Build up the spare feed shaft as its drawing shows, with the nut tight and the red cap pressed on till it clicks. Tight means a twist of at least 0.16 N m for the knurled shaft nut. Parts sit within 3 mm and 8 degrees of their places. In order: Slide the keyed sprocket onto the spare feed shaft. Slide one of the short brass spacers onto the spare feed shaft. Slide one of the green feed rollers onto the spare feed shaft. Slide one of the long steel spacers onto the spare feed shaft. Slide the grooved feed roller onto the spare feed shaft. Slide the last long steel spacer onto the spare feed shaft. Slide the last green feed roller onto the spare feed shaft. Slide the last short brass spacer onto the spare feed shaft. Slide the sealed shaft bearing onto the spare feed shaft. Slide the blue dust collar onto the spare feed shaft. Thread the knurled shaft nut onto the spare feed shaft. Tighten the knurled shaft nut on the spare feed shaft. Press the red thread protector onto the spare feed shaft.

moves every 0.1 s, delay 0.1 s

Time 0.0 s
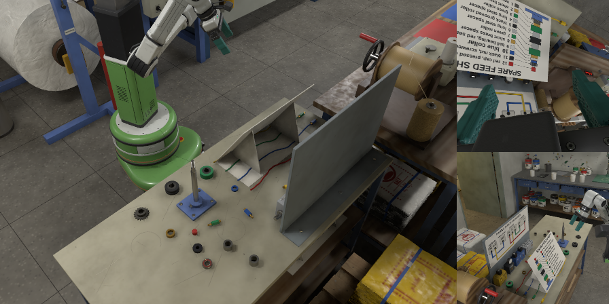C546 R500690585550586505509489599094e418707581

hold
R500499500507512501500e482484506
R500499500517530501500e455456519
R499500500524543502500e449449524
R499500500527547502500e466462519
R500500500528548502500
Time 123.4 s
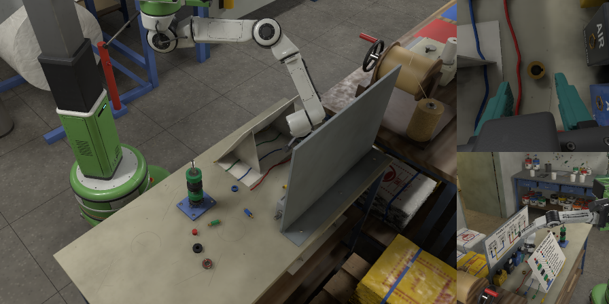C546 R582782546534586539576500435053e533672572

R499500500
R500502501
R503509504e501511506
R506518507
R508524509
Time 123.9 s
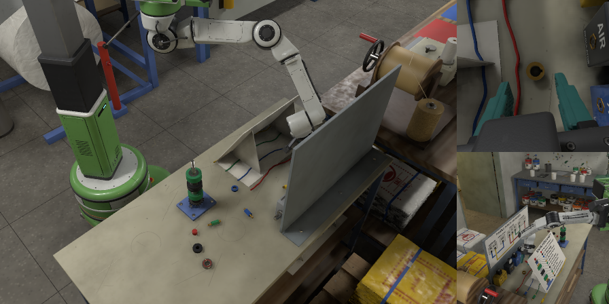C546 R583786547533586539576500435053e534677574

R509526510
R509527511e500541520
R509525511e498543526
R508521511e497535518
R506515506500501499460e497523509
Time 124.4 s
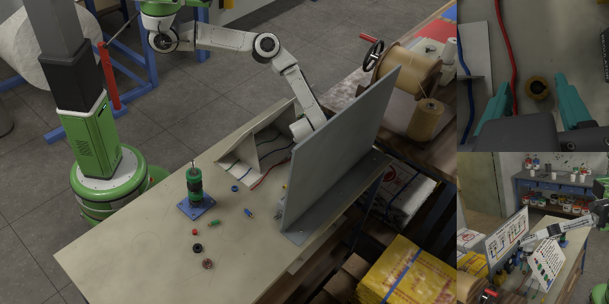C546 R587799552533586539576500435053e533694581

R503509504500501499460e498514506
R502503502500500500460e498508505
hold
R500500500500500500460
R500499500500500499461
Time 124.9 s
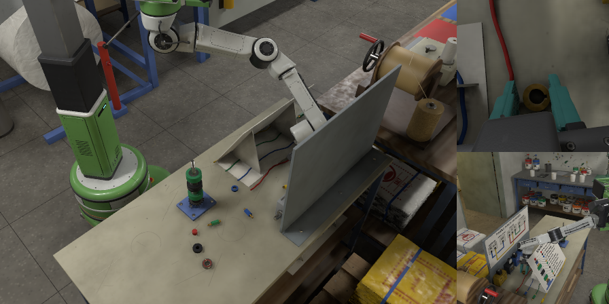C546 R588801553534586539576500434032e532698583

hold
R500499500500500500500
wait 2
R498487498500501500500e501496509
R497473496500503500500e503487514
R497458493500504500500e504473516
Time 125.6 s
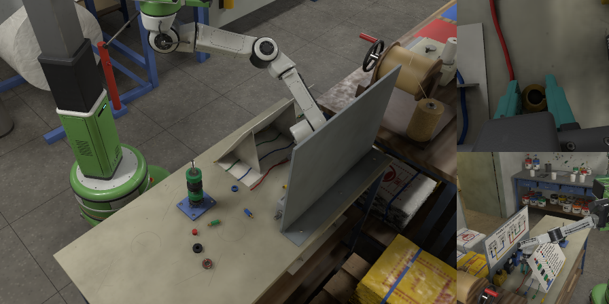C546 R588798553534586539575500434032e533696586

R497449491500505500500e505464511
R496444489500507500500e503460512
R495443489500508501500e502460511
R496444487500511500500e500461510
R496445486501513500500e498462508
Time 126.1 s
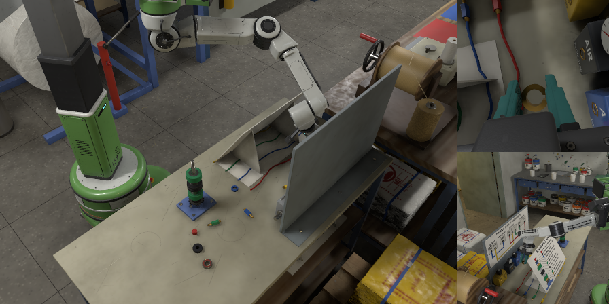C546 R586771548539586534566500425032e534676593

R497443484501516500500e496459507
R496445482500517501500e494461508
R495446481500518501500e492463510
R494447481500518500500e492468509
R491454479500519500500e491470508
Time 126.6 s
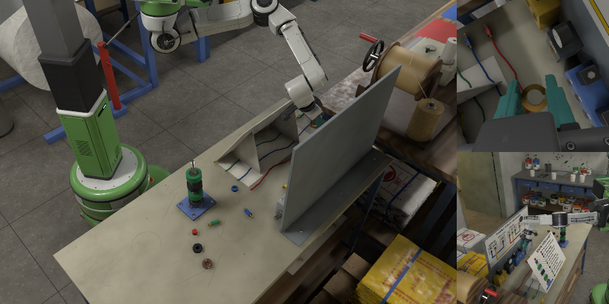C546 R584743539547586521541500409032e530656597

R488462478500519500500e492476507
R483472476500520500500e496492509
R481478475500520500500e498499510
R478486475500520500500
R477491474500520500500
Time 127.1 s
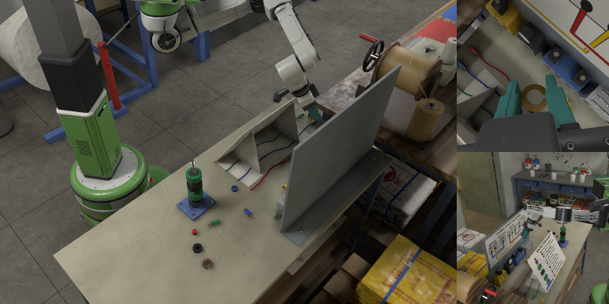C546 R576727527552586504507500400032e528651601

R476496475500519500500
R475498475500519501500
R474498475500520501500e500499498
R474498475500520500500e500499497
R474499475500520500500e501500497
